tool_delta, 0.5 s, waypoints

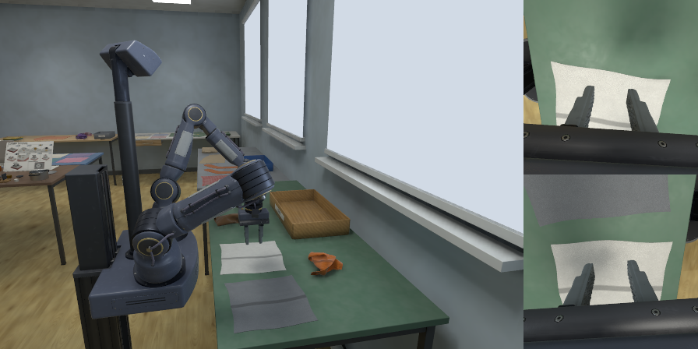R -31 546 1111, 0 100 0, -98 0 -19, 40. L -74 546 1383, 0 100 0, 98 0 19, 40. Base. Camera 688, 0 25 97, 100 0 0

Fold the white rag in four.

R486499602499500505500 L475503602500499505500 B500500500
